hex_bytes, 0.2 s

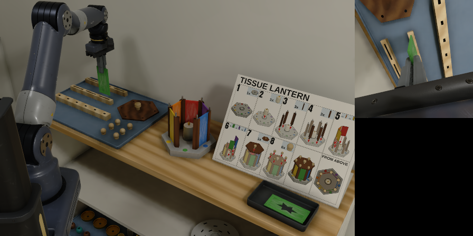R -298 682 1468, 0 100 0, -57 1 -82, 3. Base. Camera 842, 0 53 85, 100 -1 0

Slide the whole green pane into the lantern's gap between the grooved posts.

9918537557FF8017A4FFF800800800
